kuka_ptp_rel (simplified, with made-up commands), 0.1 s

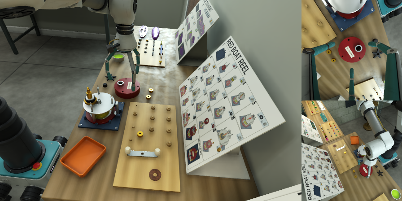R joints 118 1 -111 95 110 -69 -34, 539 152 66, 0 0 -100, -52 86 0, 125, tips 0 -69 200, 60 34 200, -59 34 200. Torso joints 259. Base. Camera 662 -470 530, -2 73 -68, 99 8 6

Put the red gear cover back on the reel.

PTP_REL {A1 -0.81, A2 -0.12, A3 -0.49, A4 0.05, A5 -0.88, A6 0.54, A7 0.33}
GRIP(125.4)
